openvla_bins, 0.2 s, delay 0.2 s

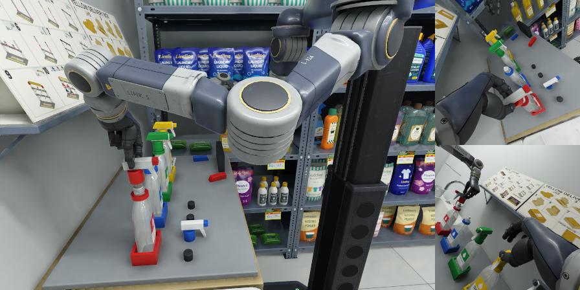R -121 -161 997, -45 88 -14, -56 -40 -73, 27, tips 15 26 125, 24 67 126, 7 68 125, -10 40 66, -21 39 59. L -206 39 572, 2 96 28, 10 28 -96, 15, tips 15 -32 124, 23 -62 125, 7 -61 125, -10 -43 56, -22 -41 51. Base. Camera 563, -1 -93 -36

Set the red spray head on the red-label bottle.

128 128 128 128 128 128 70 128 128 128 128 128 128 128 128 128 128 128 128 128 128 128 128 128 128 128 128 128 0 128 128 128 128 128 128 128 128 128 128 128 128 128 128 128 128 128 128
